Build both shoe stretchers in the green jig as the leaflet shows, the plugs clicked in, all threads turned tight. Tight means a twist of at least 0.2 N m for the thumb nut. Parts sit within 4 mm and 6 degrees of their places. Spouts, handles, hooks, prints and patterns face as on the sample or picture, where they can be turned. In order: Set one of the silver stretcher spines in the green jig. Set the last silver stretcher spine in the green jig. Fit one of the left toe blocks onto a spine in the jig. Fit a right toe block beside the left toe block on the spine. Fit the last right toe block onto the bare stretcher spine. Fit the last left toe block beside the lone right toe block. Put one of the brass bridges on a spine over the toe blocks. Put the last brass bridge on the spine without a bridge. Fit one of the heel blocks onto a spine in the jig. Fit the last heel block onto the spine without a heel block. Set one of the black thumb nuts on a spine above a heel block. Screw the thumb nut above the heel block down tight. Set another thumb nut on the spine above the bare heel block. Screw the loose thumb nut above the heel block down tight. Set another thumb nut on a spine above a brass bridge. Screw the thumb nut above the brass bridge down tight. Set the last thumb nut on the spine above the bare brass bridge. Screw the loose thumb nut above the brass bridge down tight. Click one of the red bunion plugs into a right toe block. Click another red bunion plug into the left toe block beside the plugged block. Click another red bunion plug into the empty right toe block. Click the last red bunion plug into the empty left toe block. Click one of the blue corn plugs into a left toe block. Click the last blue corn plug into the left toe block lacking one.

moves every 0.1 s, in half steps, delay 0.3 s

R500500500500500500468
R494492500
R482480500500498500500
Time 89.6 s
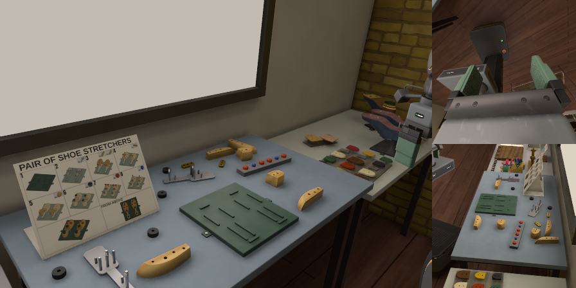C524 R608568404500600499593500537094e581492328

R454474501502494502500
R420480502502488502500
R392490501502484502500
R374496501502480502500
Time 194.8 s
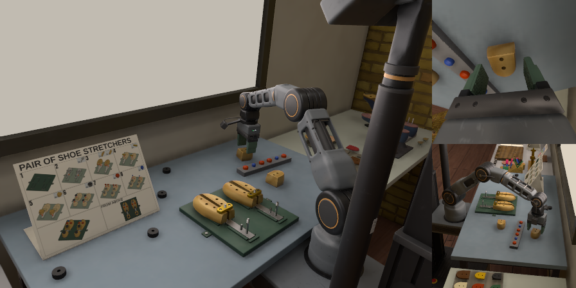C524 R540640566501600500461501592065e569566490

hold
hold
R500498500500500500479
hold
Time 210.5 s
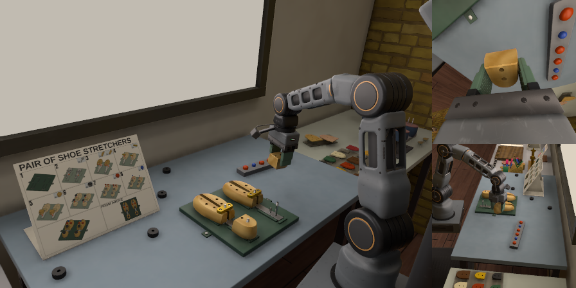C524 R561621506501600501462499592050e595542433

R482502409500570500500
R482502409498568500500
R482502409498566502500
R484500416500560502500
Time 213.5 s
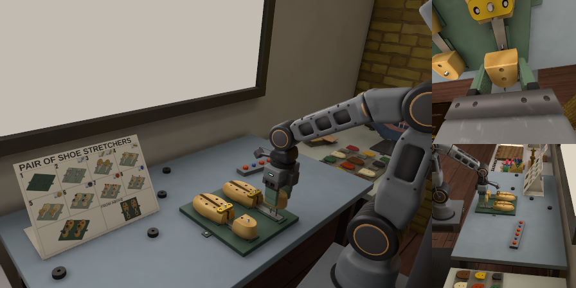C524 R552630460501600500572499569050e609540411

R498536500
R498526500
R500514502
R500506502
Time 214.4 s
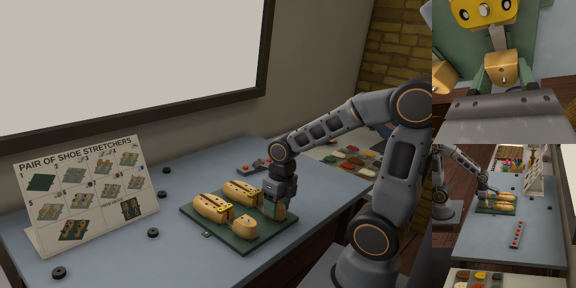C524 R552639460501600500573499569050e605540415

hold
hold
hold
hold
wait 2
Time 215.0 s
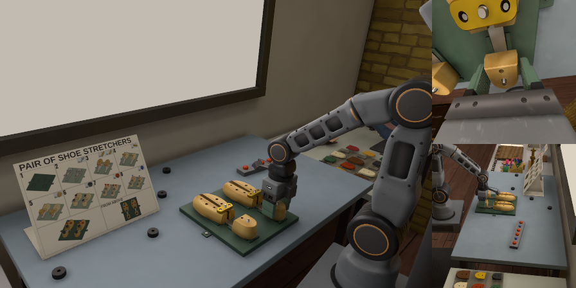C524 R552639460501600500573499569063e605540415

hold
R500486500
R498470500500500500485
R498446500500498500500
R492434502500494500500
R472446509500482502500
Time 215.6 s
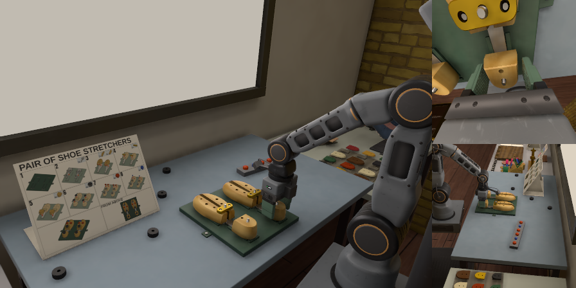C524 R552638460501600500573499569064e605540415

R443470518498466502500
R411490530496446504500
R391498535496432504500
R379500539496426506500
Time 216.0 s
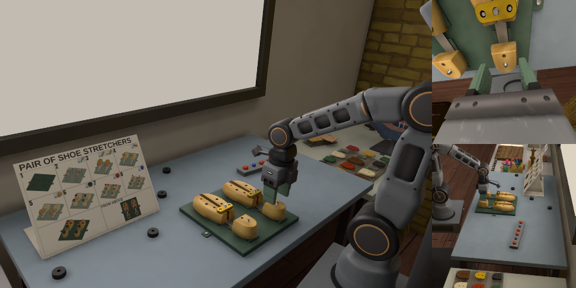C524 R550627461500600500569500573049e609540412

R373500541496426508500
R373500543498426510500
R371500541498426510500
R373500541498430512500
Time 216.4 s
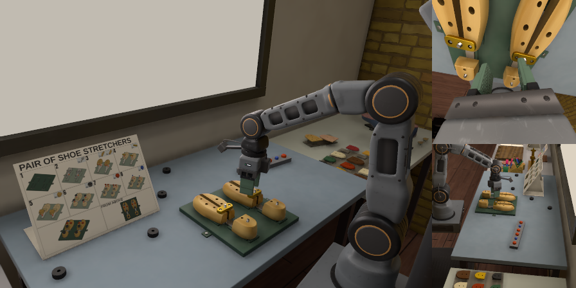C524 R529626468499600497531504595049e593541424

R373502541500430512500
R373502543500432512500
R371502543500432512500
R381512539500438514500
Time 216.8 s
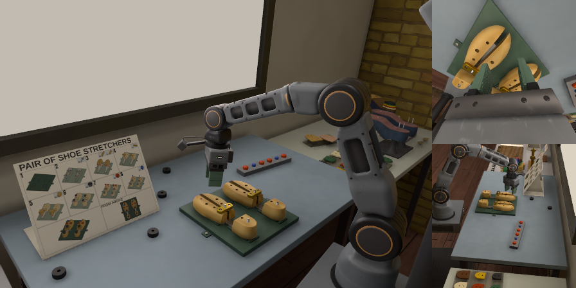C524 R502626476495600492479507598049e573549436

R395526533502444512500
R421548526502458510500
R454562517502476506500
R480550507500490504500
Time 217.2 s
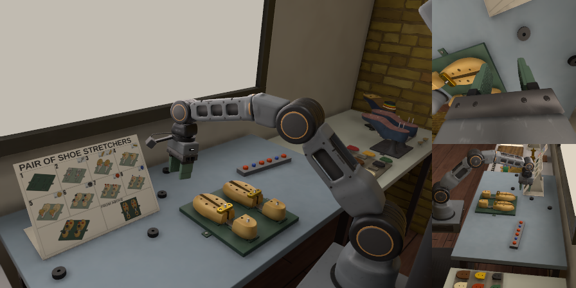C524 R477626484492599488437504577049e553566447

R494530504
R500512502
hold
R500500500
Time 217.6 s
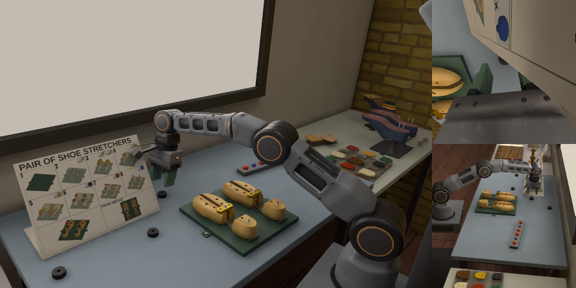C524 R466637488491599486422501562049e543581452

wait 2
R500508500
R502516500500500500490
R502532500
R500540500
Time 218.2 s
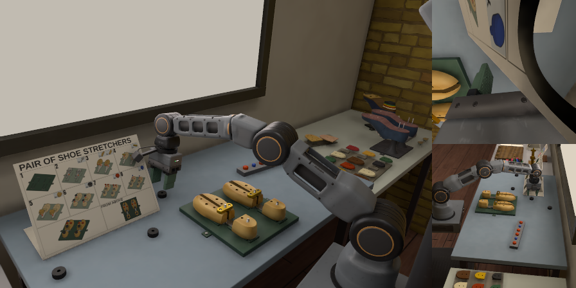C524 R465639488490599486422501562049e543581452

R500536500
R500522500
R500510500
hold
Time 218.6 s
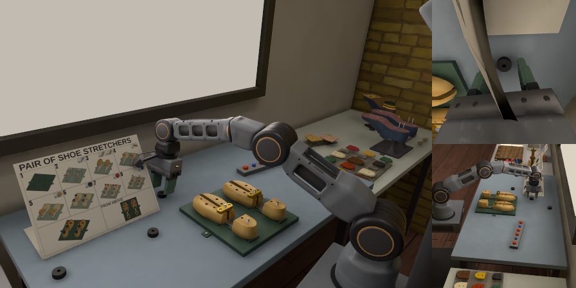C524 R466644488490599486422501562047e543582452

hold
R500500500500500500479
hold
hold
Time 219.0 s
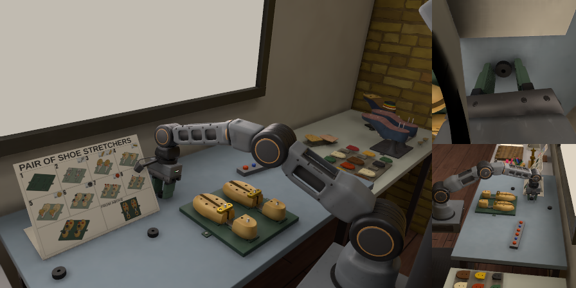C524 R466647488490599486422501562039e543583452

hold
hold
hold
hold
hold
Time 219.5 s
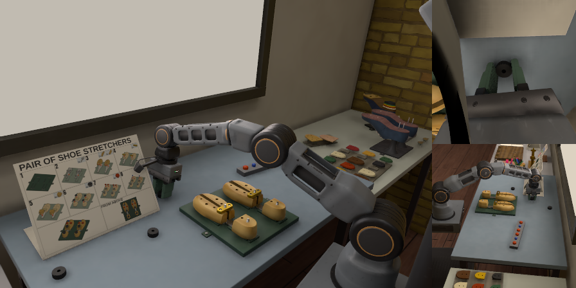C524 R466648488490599486422501562029e543583452

R502488500
R502474500
R510446498
R522422493
R550404483
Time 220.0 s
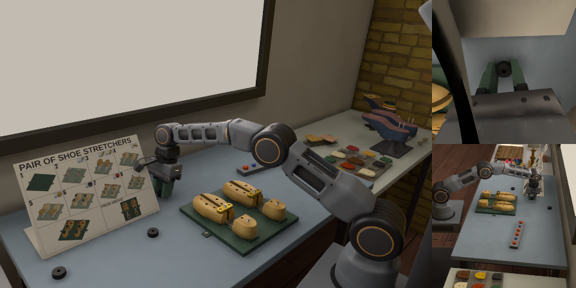C524 R466646488490599486422501562028e543583452

R577408474502500500500
R601434467
R615462463500502500500
R619486461
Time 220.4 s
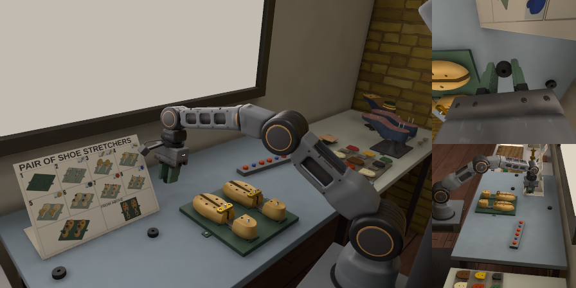C524 R473630486490599487422500562028e548573450

R621496461500502498500
R621500461500504498500
R621500463
R619500461498504500500
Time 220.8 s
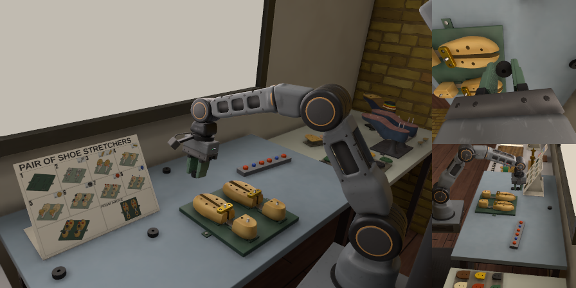C524 R496623478489599487423499563028e567552440

R619502461500506500500
R621502461500508498500
R619500461498510498500
R613500463498510498500
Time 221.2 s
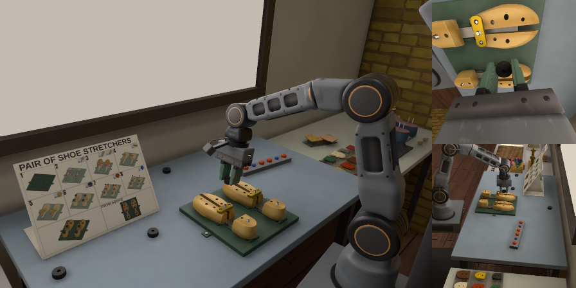C524 R520623470488599488424499566028e586543429

R599504469498510498500
R573516478500508496500
R546526485500506498500
R520526493
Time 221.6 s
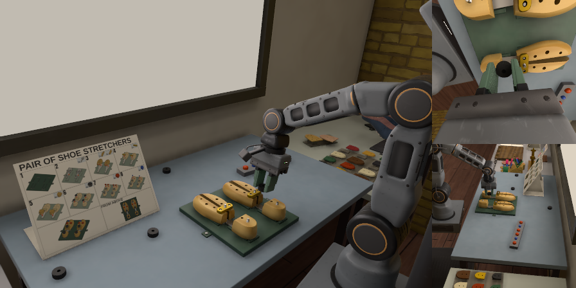C524 R544622463487598488429499571028e604540415

R506520498
R500512500
R500506502
hold
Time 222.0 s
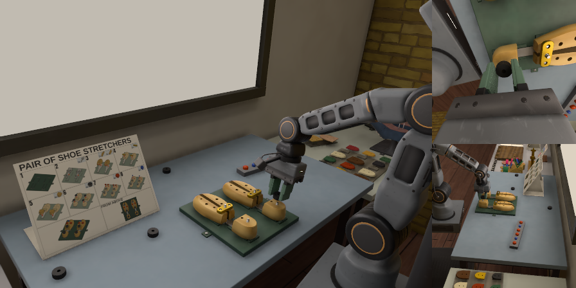C524 R552627460488599488432500573028e610540409

hold
R500500500
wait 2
R500504500
R500510500
R500510500
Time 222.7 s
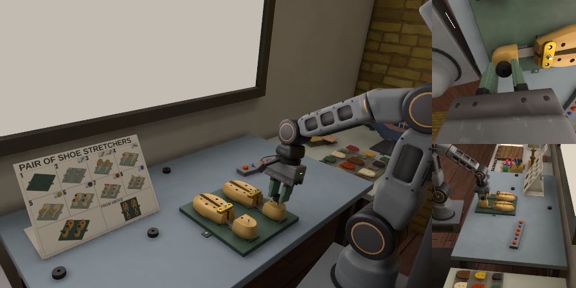C524 R552628460488599488432500573028e609540409

R500506500
R500504500
R500506500
R500508500
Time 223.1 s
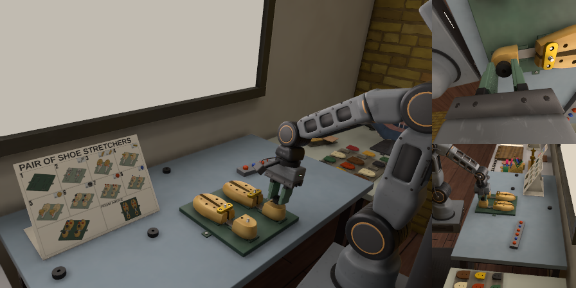C524 R552630460488599488432500573028e609540410

R500510500
R498506500500500500500
hold
hold
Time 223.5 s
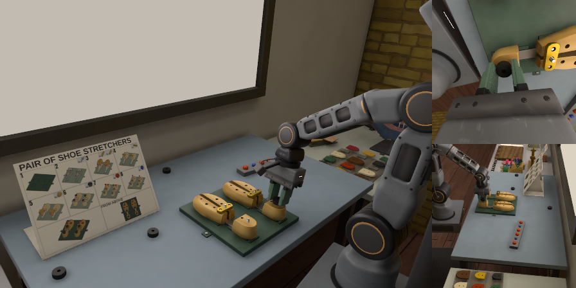C524 R552630460488599488432501573028e609540411

R498506500500500500513
hold
hold
hold
hold
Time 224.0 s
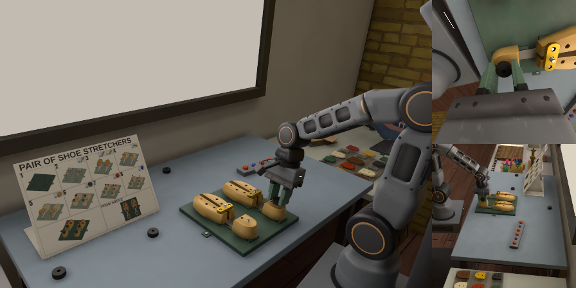C524 R552630460488599488432501573028e608540411

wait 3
R500494500
R500490500502496500500
R500490500504482500500
R500496500508464500500
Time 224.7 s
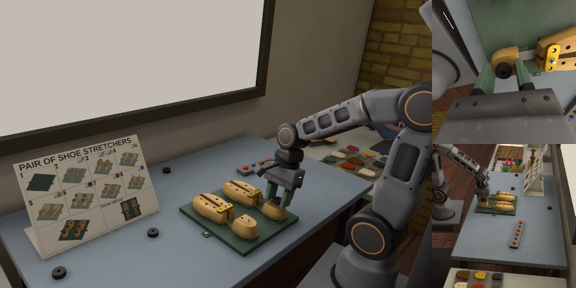C524 R552631460488599488432501573041e608540411

R500500502510442502500
R500500500514422502500
R500500500514412500500
R500500500514408498500
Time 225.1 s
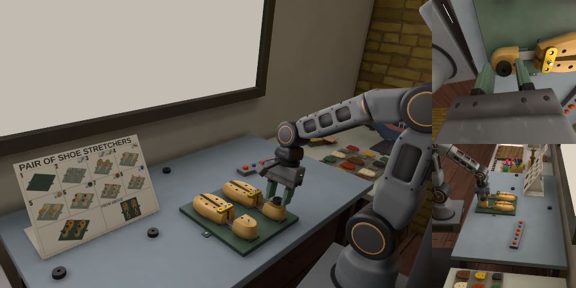C524 R552630460490599489423499564041e609540410

R500500502514406496500
R500500500512408496500
R500500500510414496500
R500500500508422496500
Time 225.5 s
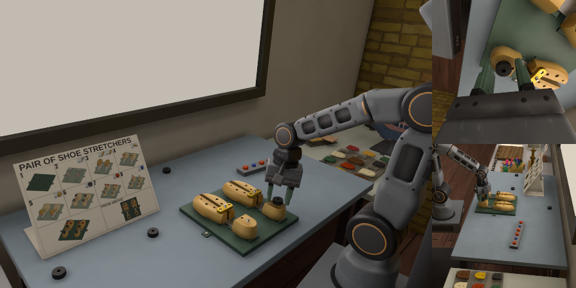C524 R552630460494600494400495509041e609540411

R500500500504444496500
R500500500502468498500
R500504500
R500508500500496500477
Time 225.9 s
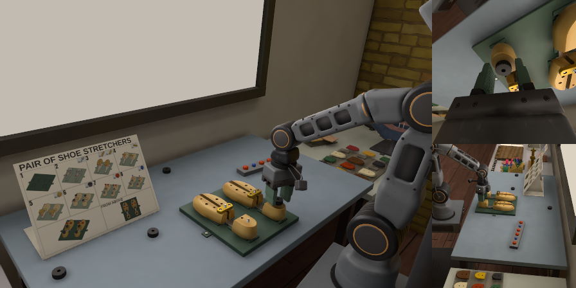C524 R552630460499600499414499449041e610540411

hold
hold
hold
hold
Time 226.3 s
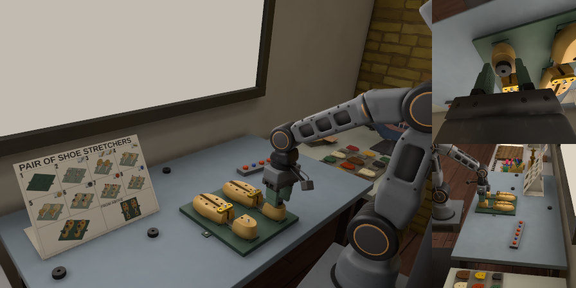C524 R552630460500600500423500436041e609540411

hold
hold
hold
hold
